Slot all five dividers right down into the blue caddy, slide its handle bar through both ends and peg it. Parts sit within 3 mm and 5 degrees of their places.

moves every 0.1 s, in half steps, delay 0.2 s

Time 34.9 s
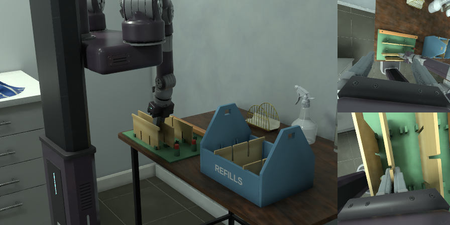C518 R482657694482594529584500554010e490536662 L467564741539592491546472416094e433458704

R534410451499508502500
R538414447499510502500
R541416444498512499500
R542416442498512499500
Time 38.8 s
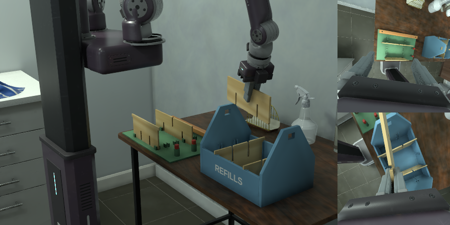C518 R562601597489594532595500532010e543482583 L467564740539592491546472416094e433458704

R499566497
R496578498
R498582499499500497500
R498574499499492497500
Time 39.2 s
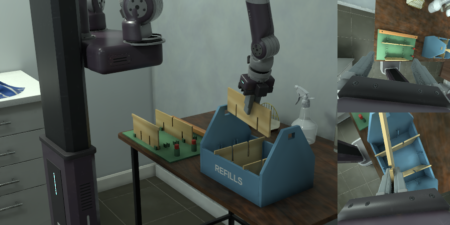C518 R562613596489594532595500532010e547491582 L467564740539592491546472416094e432458704

R500562500499484497500
R502546501499474497500
R501532503500470500500
R500520500500476500500
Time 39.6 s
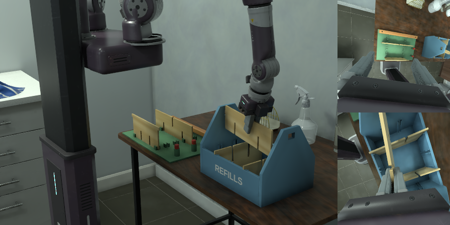C518 R562628596487594531592500540010e552505581 L467564740539592491546472415094e432458704

R500512500500484500500
hold
hold
hold
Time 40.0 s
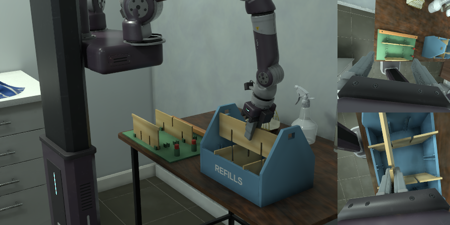C518 R563632596482594528584500554010e554511583 L467564740539592491546472415094e433458704

hold
R497508501
R496518500501498498500
R496522498
R498522499
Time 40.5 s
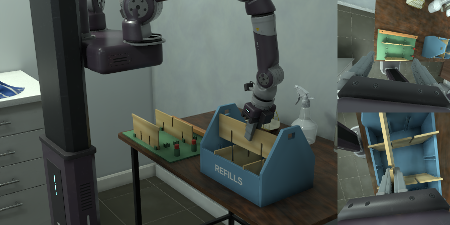C518 R563634597482594528584500554010e554512583 L467564740539592491546472415094e432458704

R497522501
R497522501
R498524499
R498526499
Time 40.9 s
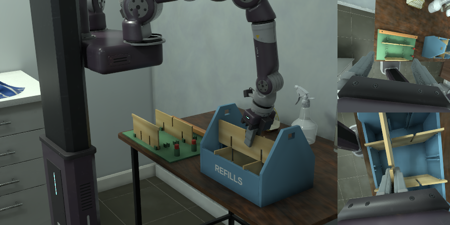C518 R563639596482594528584499555010e555517583 L467564740539592491546472415094e433458704

R498534499
R496544498
R496552500
R496554498
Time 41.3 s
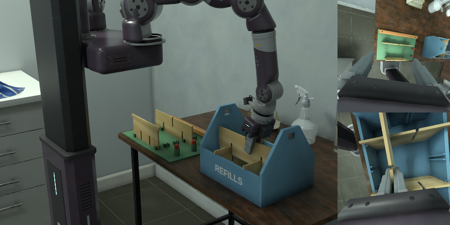C518 R563646597482594529584499554010e555523583 L467564740539592491546472416094e433458704

R496552500
R496546500
R496534498
R496522498
